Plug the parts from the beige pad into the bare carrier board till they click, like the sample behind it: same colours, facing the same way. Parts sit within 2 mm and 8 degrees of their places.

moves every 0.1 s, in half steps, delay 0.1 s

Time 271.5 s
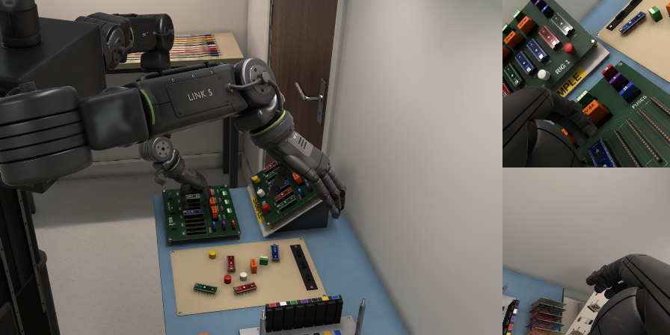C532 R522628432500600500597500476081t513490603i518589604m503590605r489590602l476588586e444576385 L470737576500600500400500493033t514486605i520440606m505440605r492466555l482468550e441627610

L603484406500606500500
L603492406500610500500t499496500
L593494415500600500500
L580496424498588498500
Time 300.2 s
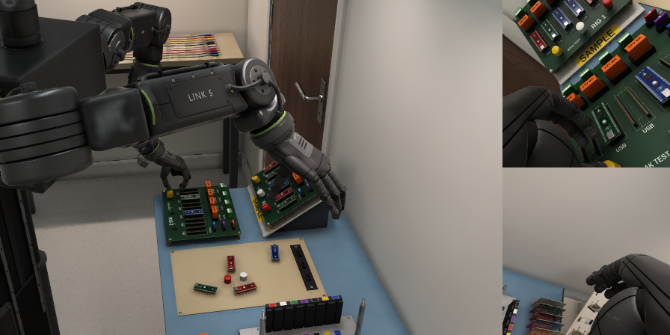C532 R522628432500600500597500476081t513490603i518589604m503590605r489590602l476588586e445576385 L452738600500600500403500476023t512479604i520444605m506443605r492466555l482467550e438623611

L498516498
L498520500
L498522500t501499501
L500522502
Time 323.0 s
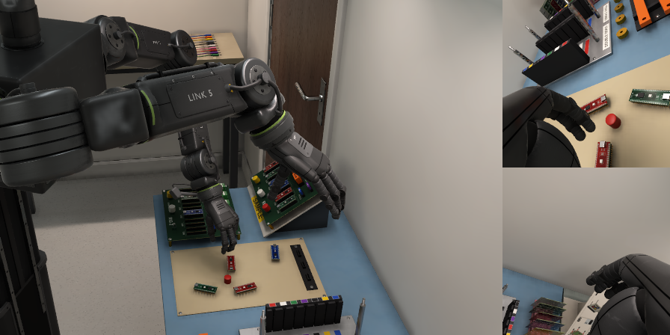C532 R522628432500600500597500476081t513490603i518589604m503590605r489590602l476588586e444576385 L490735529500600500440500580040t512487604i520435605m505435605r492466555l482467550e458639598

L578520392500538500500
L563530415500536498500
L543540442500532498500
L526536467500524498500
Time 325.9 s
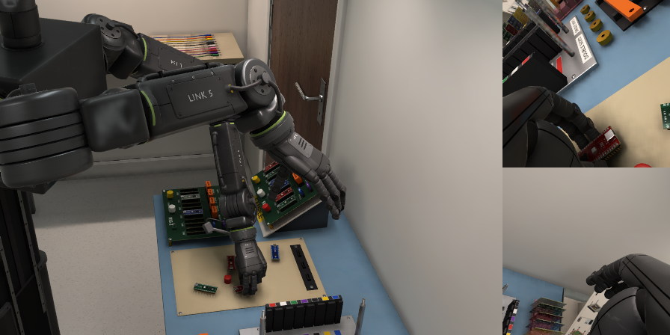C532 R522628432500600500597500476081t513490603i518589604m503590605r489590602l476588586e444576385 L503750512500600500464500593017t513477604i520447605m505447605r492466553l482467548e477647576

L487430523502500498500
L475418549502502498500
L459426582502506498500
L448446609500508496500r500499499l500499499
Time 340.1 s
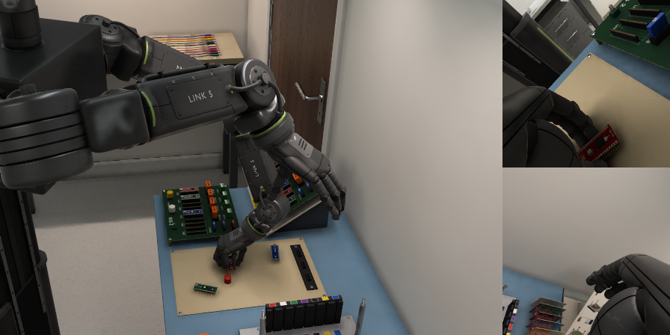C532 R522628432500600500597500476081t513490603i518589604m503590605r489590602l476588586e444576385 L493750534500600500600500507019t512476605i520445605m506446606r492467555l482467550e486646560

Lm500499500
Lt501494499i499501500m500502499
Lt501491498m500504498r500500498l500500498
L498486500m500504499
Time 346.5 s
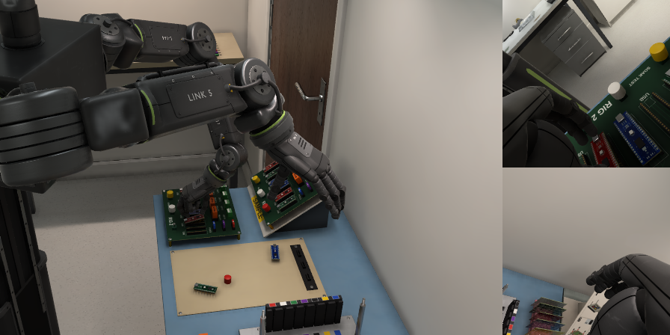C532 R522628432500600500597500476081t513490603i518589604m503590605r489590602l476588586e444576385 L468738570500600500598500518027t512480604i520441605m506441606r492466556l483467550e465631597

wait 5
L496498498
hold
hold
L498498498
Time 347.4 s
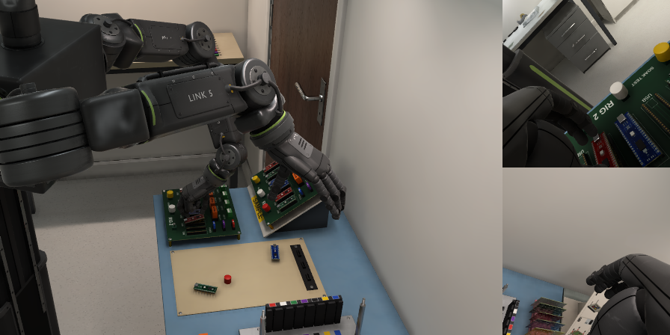C532 R522628432500600500597500476081t513490603i518589604m503590605r489590602l476588586e444576385 L468738570500600500598500519027t512480604i520441605m506441606r492466556l483467550e465631597

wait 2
L498504498t500495500i500504500m500506499
L500508498
L498512498t500495500i500504500m500506500
L498512498t500496500i500504500
L498512498t501488497i499506499m499505498r500500499l500500499
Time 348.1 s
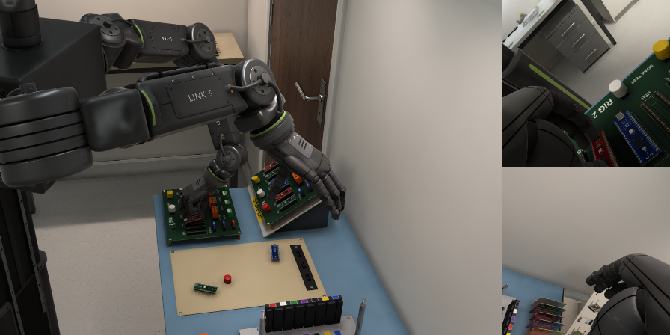C532 R522628432500600500597500476081t513490603i518589604m503590605r489590602l476588586e444576385 L468740570500600500598500519017t513476604i520445605m506447605r492466556l483467550e466632597

L498510498t500499500i500501500m500501500l499500500
L498510500t501492497i499504499m500505498l500500499
L498510500t500504501i500499500m500498501l500500501
L498512500t500504501
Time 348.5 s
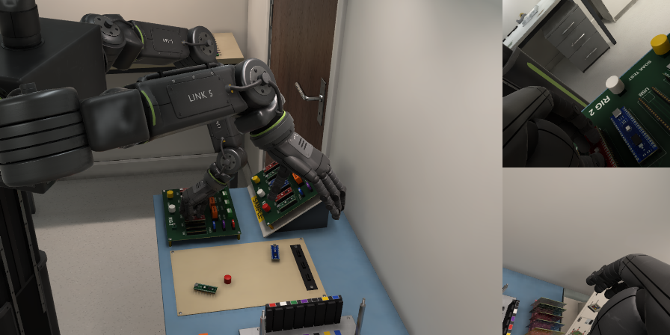C532 R522628432500600500597500476081t513490603i518589604m503590605r489590602l476588586e444576385 L468741570500600500598500519007t513469603i519449605m505450604r492466555l482467550e466633596

L498512500t499506502i501499501m500497501r500500501
L498514502t499507502i501498501
L498516502t499507502m500498501
L498518504t499507502i501497502l500500499
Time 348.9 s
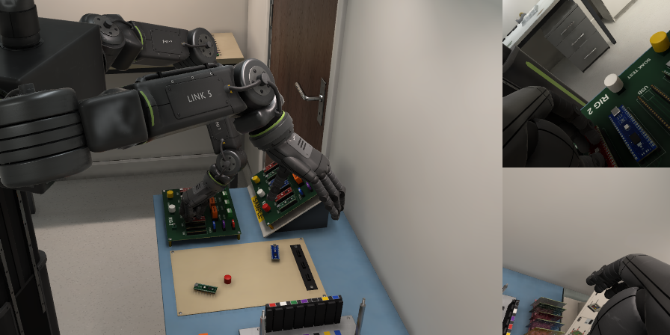C532 R522628432500600500597500476081t513490603i518589604m503590605r489590602l476588586e444576385 L468742570500600500598500519008t513470604i520450605m505449604r492466556l482467551e466634595

L498518504t499507502m500498502
L498518504t499508502m500498501
Lt499508502i501496501
L500506502t499508502i501495501
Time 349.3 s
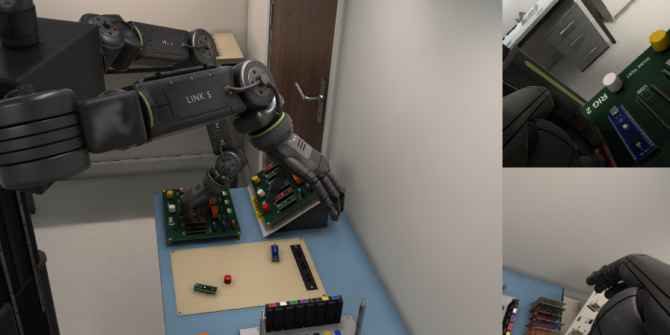C532 R522628431500600500597500476081t513490603i518589604m503590605r489590602l476588586e444576385 L468743570500600500598500519009t513471604i520451605m505449605r492466556l482467550e467634595

L500496500t499509502i501494501m501497501
L500494500
Lt499509502i501495501
Li499500500m500501500
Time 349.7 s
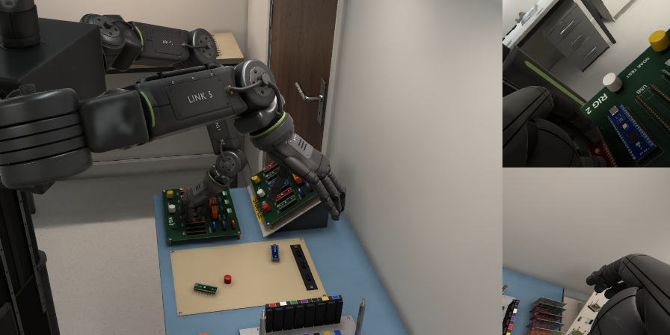C532 R522628432500600500597500476081t513490603i518589604m503590605r489590602l476588586e444576385 L468743570500600500598500519018t512476605i521445606m506446606r492466556l482467550e466634595

L496496498t500503500i499503499
hold
Lt501496499
L500486496t501499499i500496500m500496500
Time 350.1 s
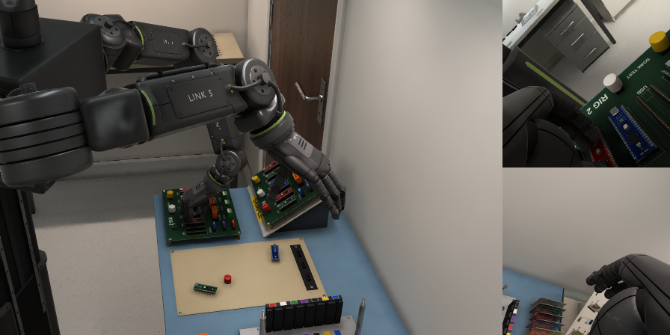C532 R522628432500600500597500476081t513490603i518589604m503590605r489590602l476588586e444576385 L468742570500600500598500519020t512480606i520447605m506447606r492466556l482467550e466634595

L503468490t501504499i500490500m500490500
L514456469500486500500t500507499i500489500m500489499
L528458435500462500500
L541468406500436500500i500497500
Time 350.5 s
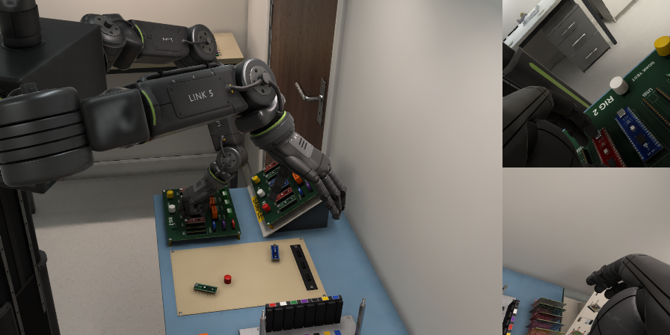C532 R522628432500600500597500476081t513490603i518589604m503590605r489590602l476588586e444576385 L469738568500600500597500522032t513483605i520438605m506438605r492466556l482467550e466631597

L550480385500420500500
L557490375498410500500
L557496369498406500500
L557500369498404500500
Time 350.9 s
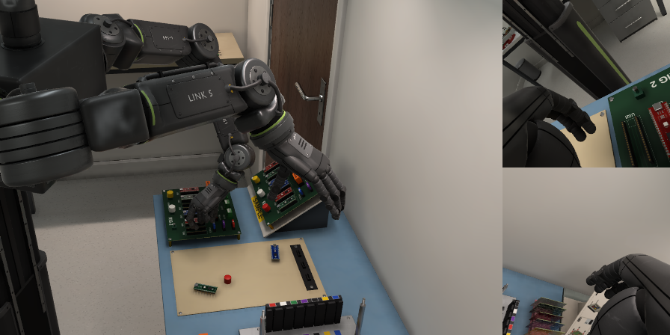C532 R522628432500600500597500476081t513490603i518589604m503590605r489590602l476588586e444576385 L478735550500600501579500561036t512485604i520436605m506436605r492466556l482467550e468633594

L557504369498402500500
L555512377498402498500
L550522387498402498500
L539532408498408498500
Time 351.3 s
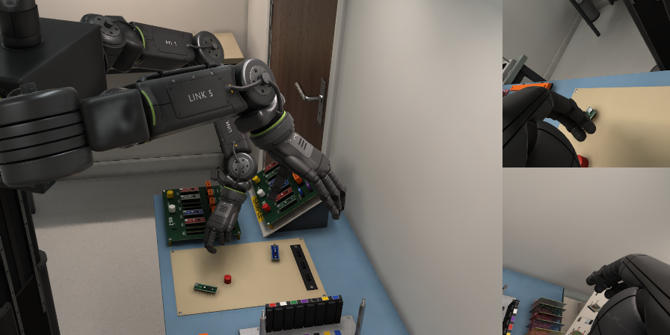C532 R522628432500600500597500476081t513490603i518589604m503590605r489590602l476588586e444576385 L487736530500600501537499593036t512485604i520436605m506436605r492466556l482467550e472637589

L526538435498418498500
L514534463498438498500
L505522482498462498500
hold
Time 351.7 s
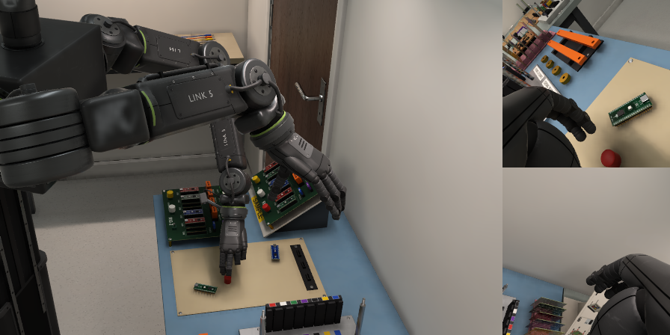C532 R522628432500600500597500476081t513490603i518589604m503590605r489590602l476588586e444576385 L492742520500600500495500600036t512485604i520436605m506436605r492466556l482467550e475639584

hold
hold
hold
L498516500t500497500i500503500m500502500
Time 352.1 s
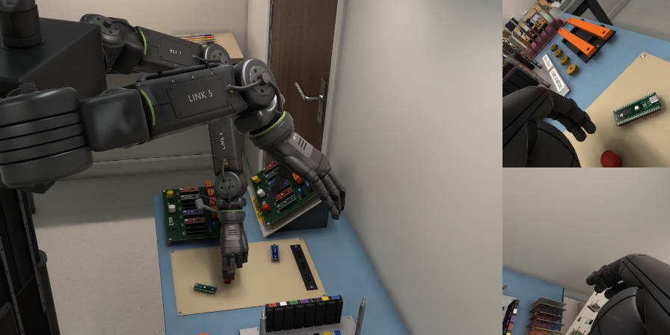C532 R522628432500600500597500476081t513490603i518589604m503590605r489590602l476588586e444576385 L492743519500600500490500600036t512485604i520436605m506436605r492466556l482467550e476639584

L498530500t500495500i500505500m500504500
L498538502t500495500i500505500
L498536502t500496500i500505500m500504501
L498526500t500496500i500505500m500504501
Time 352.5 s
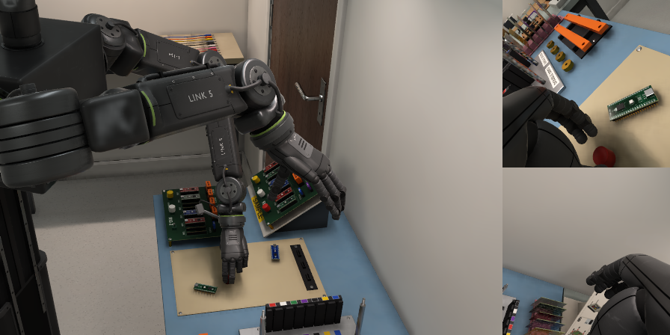C532 R522628432500600500597500476081t513490603i518589604m503590605r489590602l476588586e444576385 L492748520500600500490500600026t512480604i520442605m506440605r492466556l482467550e473645583

L496516500i500505500m500504500
Lt500496500i500505500m500506500
Lt500496500i500505500m500506500
L498500500t500496500i500505500
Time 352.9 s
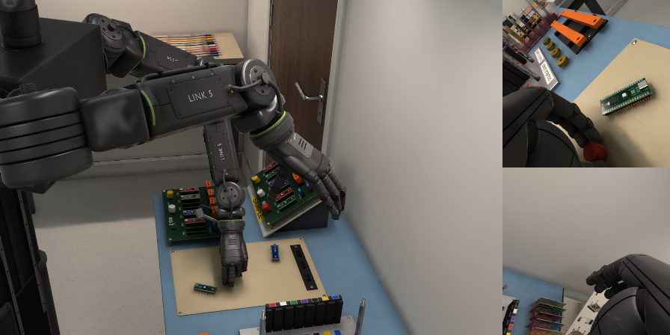C532 R522628432500600500597500476081t513490603i518589604m503590605r489590602l476588586e444576385 L492750520500600500490500600018t513476604i520447605m506445605r492466556l482467550e472647583

Lt500496500i500506500m500506500
Lt500501500i500506500m500506500
Lt500498499i500502499m499502499
Lt501492498i499502498m499502498r500500498l500500499
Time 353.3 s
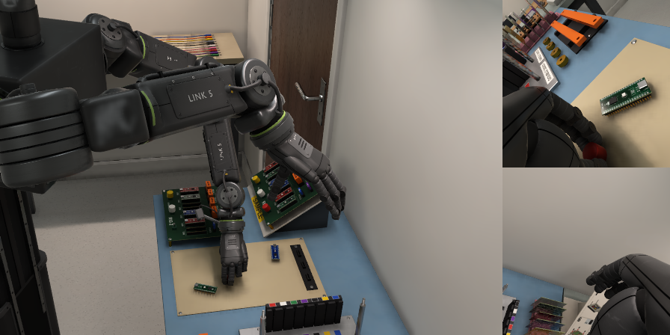C532 R522628432500600500597500476081t513490603i518589604m503590605r489590602l476588586e444576385 L492750520500600500490500600013t512477605i520452606m506450606r492466556l482467550e471647583

Ll500500498
L500500500t501491498i499502499m500502499r500500497
Lt500493498i500504499m500503499l501500498
Lr500500498l501499498
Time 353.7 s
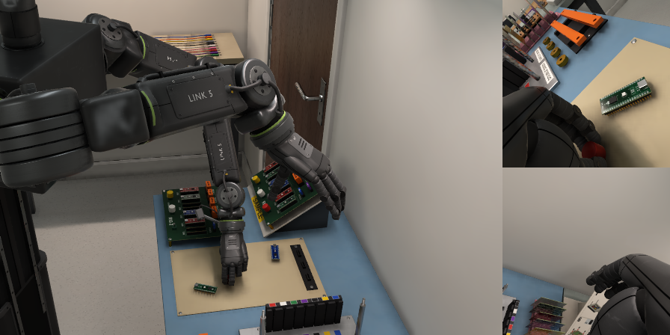C532 R522628432500600500597500476081t513490603i518589604m503590605r489590602l476588586e444576385 L492750520500600500490500600011t513474604i520450605m505449605r492466553l482467548e471647583

Lr500500498
hold
Lr499500498l500500499
hold
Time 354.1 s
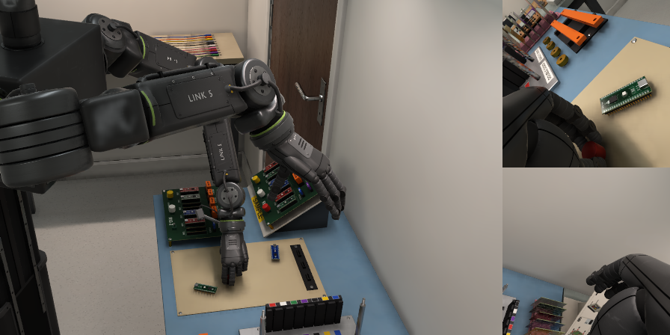C532 R522628432500600500597500476081t513490603i518589604m503590605r489590602l476588586e444576385 L492750520500600500490500600011t512474604i521451605m505449605r492466551l483466546e471647583

L498486500
L498464500
L489438511500496500500
L470418530500490500500
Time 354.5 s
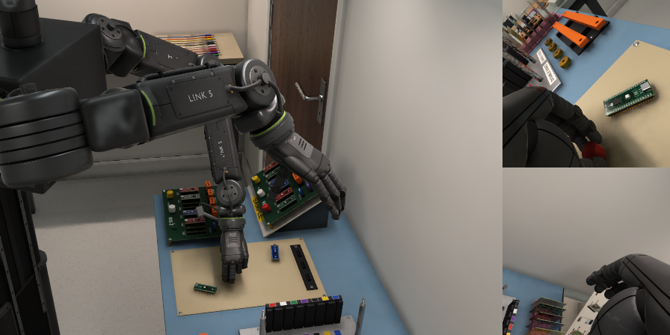C532 R522628432500600500597500476081t513490603i518589604m503590605r489590602l476588586e444576385 L492746520501600500490500600011t512474604i521451605m505449605r491466550l482466546e473643584

L449418559500482500500
L425434586500474502500
L406458603500470502500
L396478612500468502500e380474598
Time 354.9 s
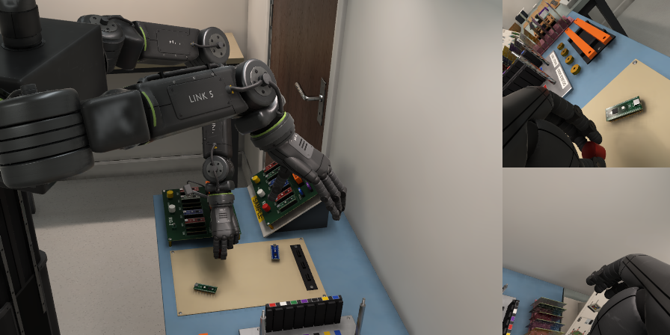C532 R522628432500600500597500476081t513490603i518589604m503590605r489590602l476588586e444576385 L482735532501600500478500598011t512474604i521451605m505449605r491466550l482466546e471629594

L393490616500468502500
L397496625502466500500
L403500623502468500500
L410506613502470500500
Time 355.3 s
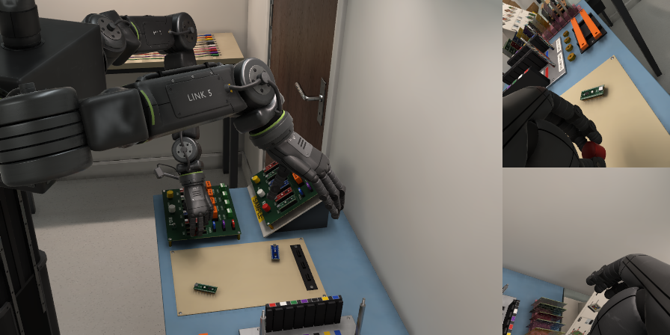C532 R522628432500600500597500476081t513490603i518589604m503590605r489590602l476588586e444576385 L466734551500600500460500592011t512474604i521451605m505449605r491466550l482466546e450625607

L423518588500476500500
L442530563500484500500
L464532538
L481522519500496500500
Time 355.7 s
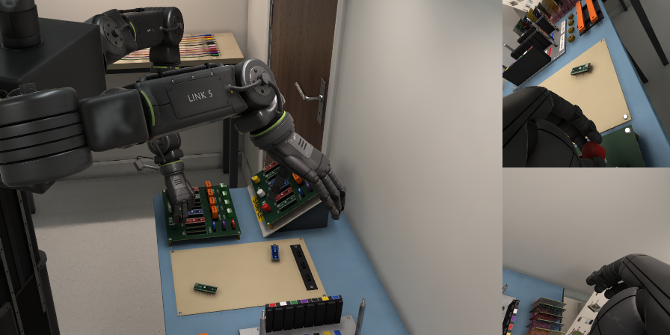C532 R522628432500600500597500476081t513490603i518589604m503590605r489590602l476588586e445576385 L456738563500600500451500587011t512474604i521451605m505449605r491466550l482466546e446625609

hold
hold
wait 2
L496502500
L496506500
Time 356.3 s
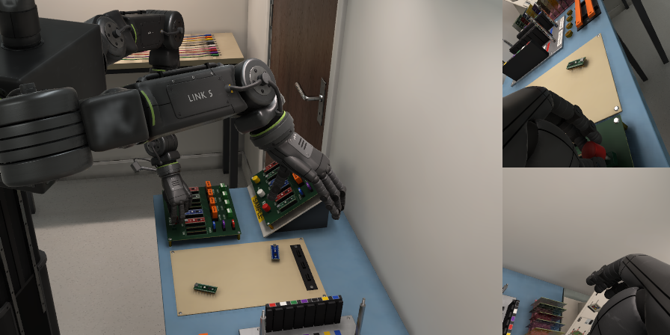C532 R522628432500600500597500476081t513490603i518589604m503590605r489590602l476588586e444576385 L455739564500600500450500587011t512474604i521451605m505449605r491466550l482466546e446626608

L496510500
L496514498t502494499i498504499r500499499l500499499
hold
hold
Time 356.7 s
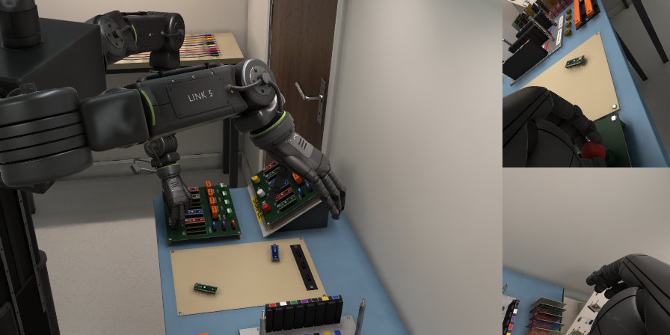C532 R522628432500600500597500476081t513490603i518589604m503590605r489590602l476588586e444576385 L455741564500600500450500587011t513474604i520452605m505449605r491466550l482466545e447627608

hold
hold
Lt500495499i500503499m500502499
Lt500498500i500501500m500501500
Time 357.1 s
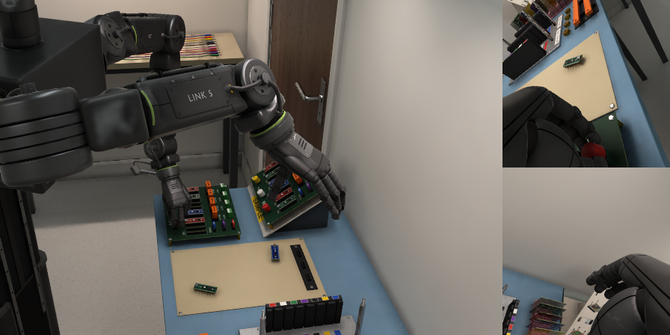C532 R522628432500600500597500476081t513490603i518589604m503590605r489590602l476588586e444576385 L455742564500600500450500587011t514474605i519451605m505450605r491465550l482465545e447628608

Lt500501500i500499500m500499500
Lt500501500i500498500m500498500
Lt500502500i500498500m500498500
Lt500502500i500497500m500497500
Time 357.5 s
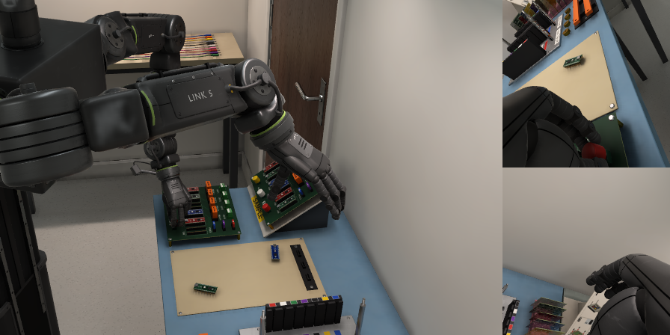C532 R522628432500600500597500476081t513490603i518589604m503590605r489590602l476588586e444576385 L455742564500600500450500587014t513476605i520450606m505448605r491465550l482465545e447628608

Lt500504500i499496500m500496500
Lt500502500i500495500m500496500r500500502l500501502
Li500496500r500501504
hold
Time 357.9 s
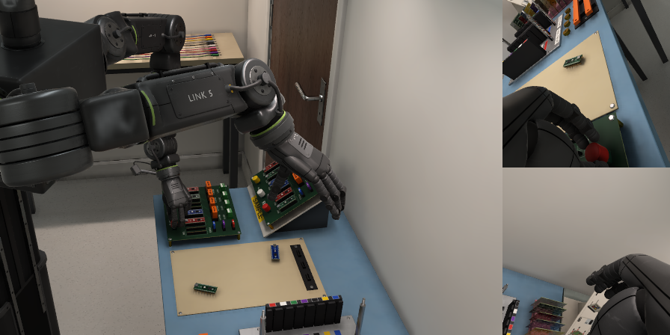C532 R522628432500600500597500476081t513490603i518589604m503590605r489590602l476588586e444576385 L455742564500600500450500587021t513479605i519445606m505444605r491466550l482466545e447628608

Lr500500504l500500501
Lr500500502l500500501
L498496500t499499500r500500502
L498490500l500500501
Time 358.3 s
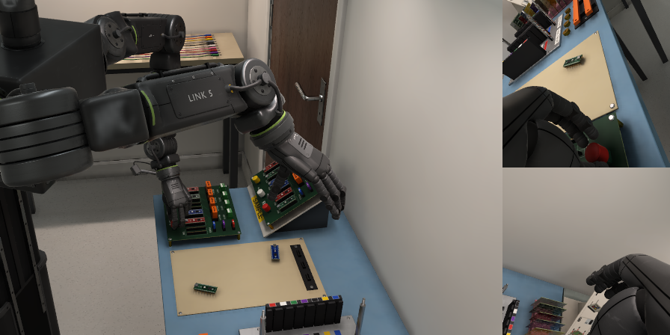C532 R522628432500600500597500476081t513490603i518589604m503590605r489590602l476588586e444576385 L455742564500600500450500587022t513478605i520444606m505443606r492466555l481466547e447628608

L498482498l500500501
L500476496
L500476492l501501502
L505482488
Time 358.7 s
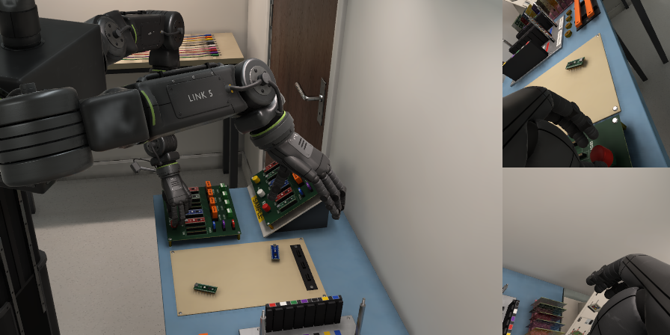C532 R522628432500600500597500476081t513490603i518589604m503590605r489590602l476588586e444576385 L455739564500600500450500587022t512478605i520444606m505443606r492466555l481466548e446626608

L507490482l501500501
L509498480l500500501
L507504482
L505508486
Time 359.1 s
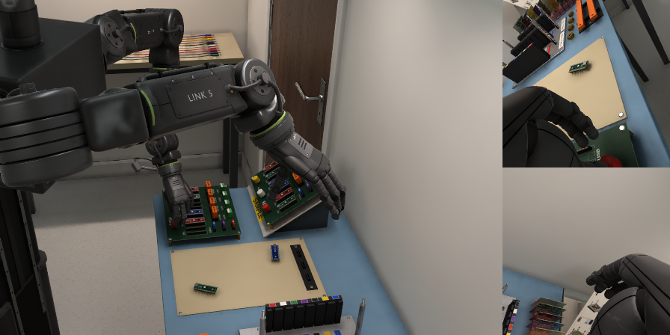C532 R522628432500600500597500476081t513490603i518589604m503590605r489590602l476588586e444576385 L456738561500600500450500587021t512478605i520444606m505443606r492466556l482467550e446625609

L500512492
R496498498 L500516498
L498518500
L500520502
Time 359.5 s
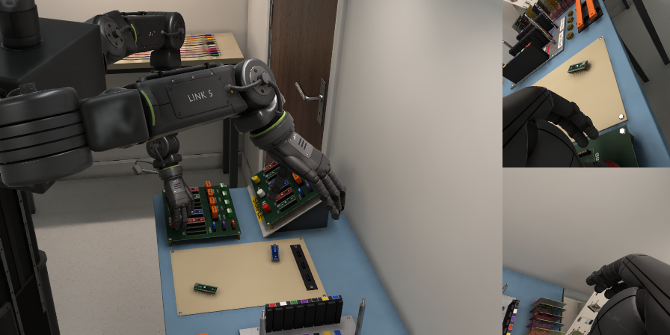C532 R522628432500600500597500476081t513490603i518589604m503590605r489590602l476588586e444576385 L457739561500600500450500587022t513478605i520444606m505443606r492466556l482467550e447627608

L500522502
L500524502
hold
Lt500501500
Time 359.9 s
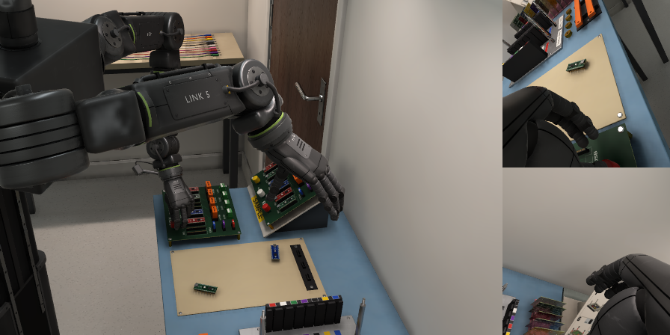C532 R522628431500600500597500476081t513490603i518589604m503590605r489590602l476588586e445576385 L456740561499600501450498587021t513477604i520444606m505443606r492466556l482467550e447627608

hold
hold
hold
L500512500i500499500m500499500
L500504500
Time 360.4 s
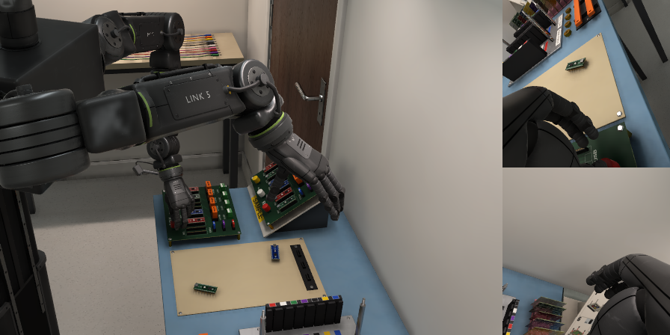C532 R522628431500600500597500476081t513490603i518589604m503590605r489590602l476588586e445576385 L457740561499600502450498587021t513477603i520444606m505443606r492466556l482467550e447627608

L500498500t499502502
L498492502
L492492508t498504502
L485494515
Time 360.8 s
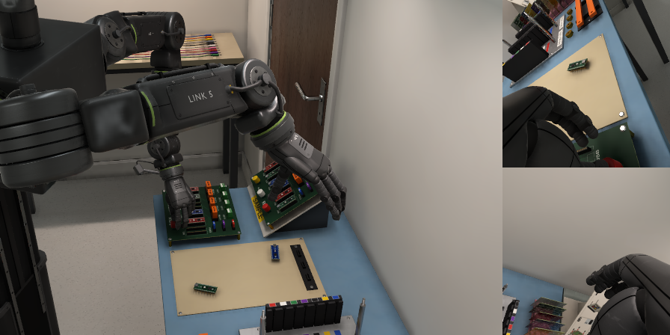C532 R522628432500600500597500476081t513490603i518589604m503590605r489590602l476588586e444576385 L457739561500600500450499587024t513479605i520443606m505442606r492466556l482467550e447626608

L483496515t500501501
L487502513t500499500
L492512508t500498499
L496520504
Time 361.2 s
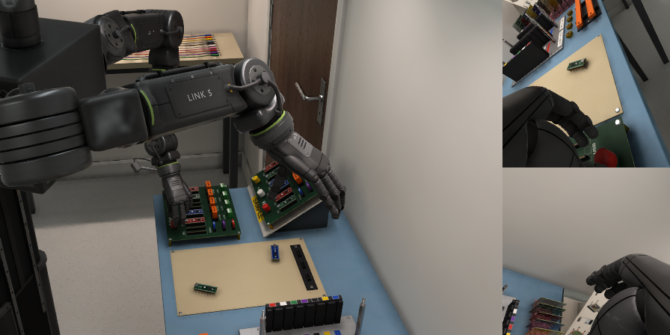C532 R522628432500600500597500476081t513490603i518589604m503590605r489590602l476588586e444576385 L455739564500600500450500587025t512480606i520443606m505442606r492466556l482467550e446625609

L496520502
L498516500
hold
hold
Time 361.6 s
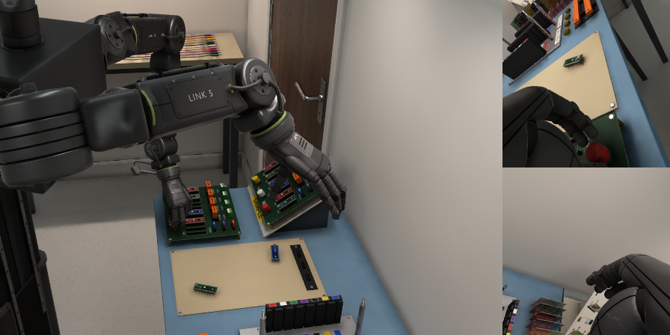C532 R522628432500600500597500476081t513490603i518589604m503590605r489590602l476588586e444576385 L455742564500600500450500587024t512479605i520443606m505442606r492466556l482467550e447628608

hold
hold
Lt500497500i500504500m500503500
L496500498t500495500i500506500m500506500
Li500506500
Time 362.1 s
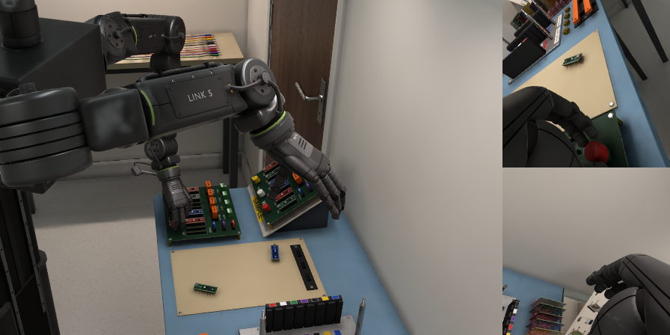C532 R522628432500600500597500476081t513490603i518589604m503590605r489590602l476588586e444576385 L455743564500600500450500587019t512477605i520446606m505445606r492466556l482467550e447628608

Lt500495500i500506500m500506500
Lt501500500i500506500m500506500
Li500507500m500506500
Lt501496499i500503499m500502499
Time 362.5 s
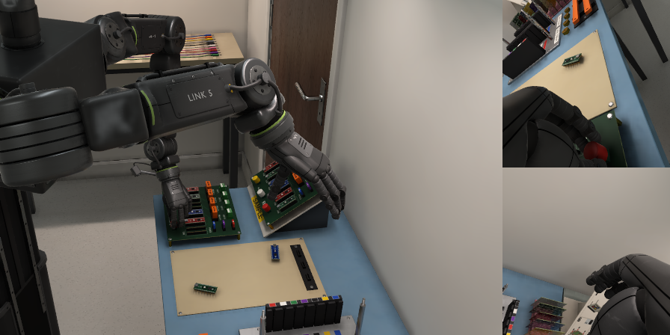C532 R522628432500600500597500476081t513490603i518589604m503590605r489590602l476588586e444576385 L455743564500600500450500587013t512476605i520451606m505450606r492466556l482467550e447628608

Lt501493498r500500498l501500498
hold
Lt500494499r500500497
Lm500502499l500500498
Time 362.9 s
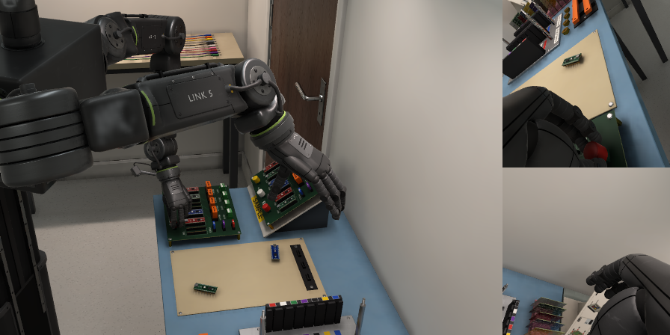C532 R522628432500600500597500476081t513490603i518589604m503590605r489590602l476588586e444576385 L455743564500600500450500587012t513475604i520450606m505450606r492466554l482467549e447629607

L498496498r500499498
L498494498
L498492498
L498490498
hold
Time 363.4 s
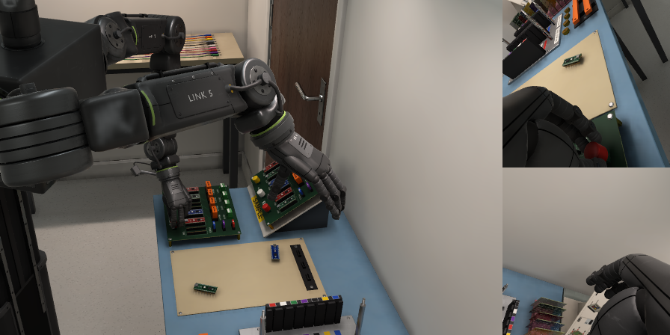C532 R522628432500600500597500476081t513490603i518589604m503590605r489590602l476588586e444576385 L455742564500600500450500587012t512475605i520450606m505449606r492466552l482467547e447628608

hold
hold
hold
L503478490500502500500t501496499
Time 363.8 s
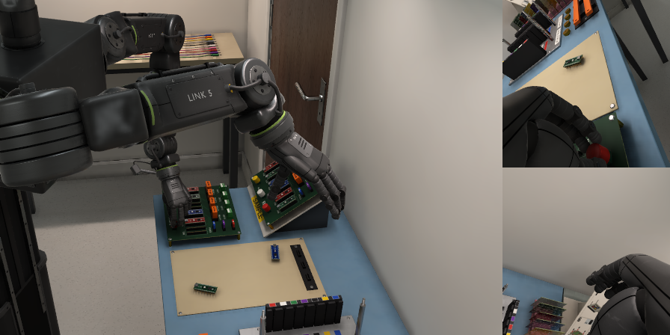C532 R522628432500600500597500476081t513490603i518589604m503590605r489590602l476588586e444576385 L455742564500600500450500587012t512475605i520450606m505450606r492466552l482467547e447628608

L509460474500506500500t500499500i500501500m500501500
L523456443500516500500t500501500i500499500m500499500
L537466414500528500500t500504500i500495500m500496500r500500501
L546480388500538500500t500508500i500490500m500491500r500500502l500500501
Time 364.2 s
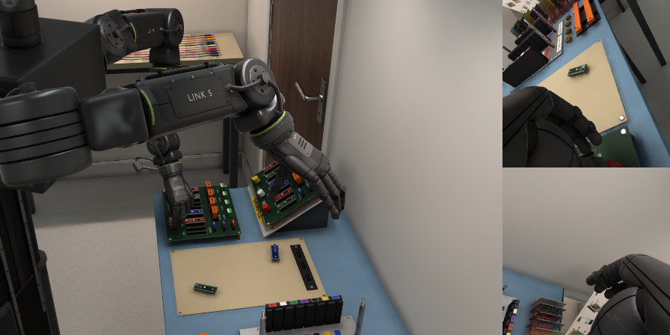C532 R522628432500600500597500476081t513490603i518589604m503590605r489590602l476588586e444576385 L458736557500600501456500590013t512475605i520450606m505449605r492466552l482467547e446625609

L553488371498544500500t500512500i500486500m500487500r500501502
L556494363498548500500i500487500m500487500r500500502l500500501
L556496363498550500500m500492500r500500502l500500501
L559500369500550500500l500500501
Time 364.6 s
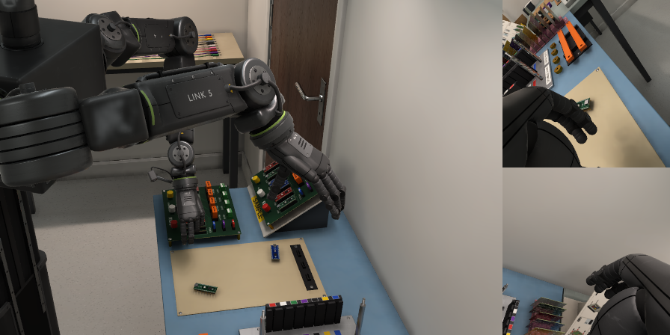C532 R522628432500600500597500476081t513490603i518589604m503590605r489590602l476588586e444576385 L465735539500600499476501597036t512485605i520437606m505437605r492466554l482467548e455629604

L561504375502550500500l500500501
L554516385502548498500l500500501
L546528400502548498500
L532538426500542498500l501500501
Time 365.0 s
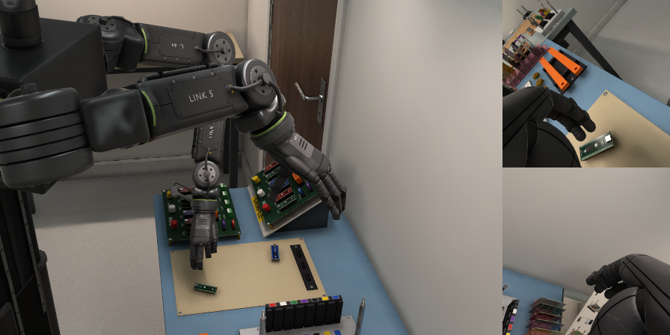C532 R522628432500600500597500476081t513490603i518589604m503590605r489590602l476588586e444576385 L476738517500600500507500600040t512487605i520434606m505435605r492466555l482467549e481633582

L519542451500536500500
L507532474500524500500
hold
hold
